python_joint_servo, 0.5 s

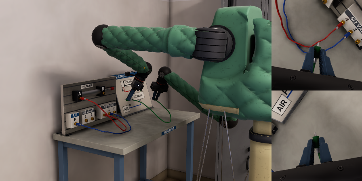R joints 9 27 8 117 17 -100 43, 705 -504 952, 44 -19 -88, -63 -76 -15, 13. L joints 95 0 -113 93 -111 83 -47, 735 -208 996, 42 24 -88, 57 -82 5, 13. Torso joints 794. Base. Camera -378 1593 1381, 50 -85 -16, -86 -51 0
right.servo_j([0.158, 0.463, 0.136, 2.034, 0.293, -1.745, 0.746])
right.gripper.move(0.013)
left.servo_j([1.660, 0.000, -1.969, 1.623, -1.931, 1.451, -0.820])
left.gripper.move(0.013)
torso.move(0.794)
base.move(0.000, 0.000, 0.000)

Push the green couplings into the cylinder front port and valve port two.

right.servo_j([0.227, 0.420, -0.003, 1.966, 0.432, -1.606, 0.544])
right.gripper.move(0.000)
left.servo_j([1.689, 0.067, -1.980, 1.607, -2.014, 1.227, -1.210])
left.gripper.move(0.000)
